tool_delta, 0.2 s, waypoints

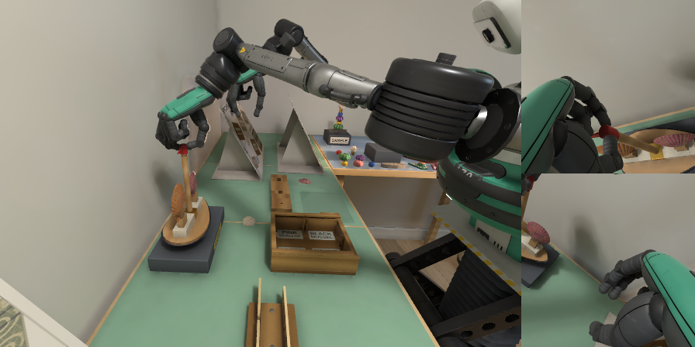R -33 123 689, 0 100 0, -100 0 -8, 35, tips 15 22 125, 23 71 126, 7 72 125, -10 40 66, -22 39 60. L -158 174 489, -2 100 -3, 96 3 28, 4, tips 18 -33 107, 19 -58 108, 6 -45 63, -10 -43 55, -22 -42 51. Camera 406, 1 41 91, 100 -3 0

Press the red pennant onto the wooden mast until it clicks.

R500500500t500500500i500501500r500500499l500500499 L500501506500500500496t500495497i501509495m500500500r500500500l500500500
